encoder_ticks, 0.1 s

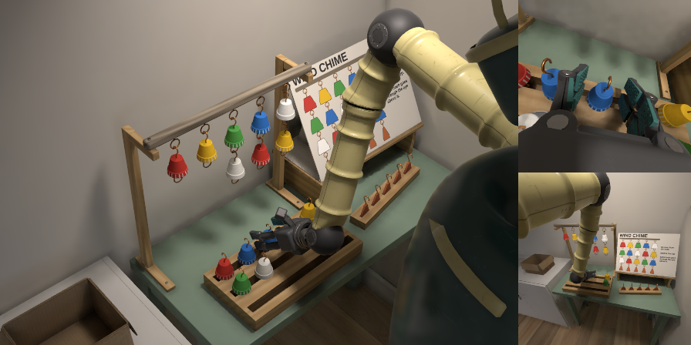R joints 100 4 20 109 5 62 -24, 740 -51 82, 81 13 -58, 15 -99 0, 63. Torso joints 825. Camera -308 685 1403, 63 -42 -66, -55 -83 1
3181,2098,2276,3287,2102,2759,1772,63,825

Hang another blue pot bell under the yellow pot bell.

3176,2097,2276,3279,2101,2755,1773,63,825
